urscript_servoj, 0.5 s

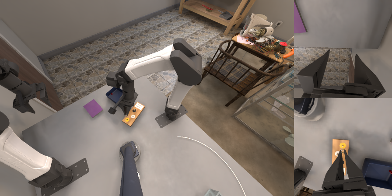R joints 45 -3 125 59 74 92, 172 -66 64, -20 18 -96, 73 68 -2, 9. L joints 0 27 74 81 89 -1, 398 296 110, -4 -2 -100, 2 100 -2, 75. Camera -101 -35 631, 46 -27 -85, -51 -86 0
servoj([0.7789, -0.0562, 2.1811, 1.0272, 1.2988, 1.6039]) # right
rq_move(225) # right
servoj([0.0069, 0.4713, 1.2903, 1.4200, 1.5542, -0.0161]) # left
rq_move(0) # left

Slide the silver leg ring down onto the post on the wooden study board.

servoj([0.7944, -0.0590, 2.2103, 0.9913, 1.3015, 1.6090]) # right
rq_move(239) # right
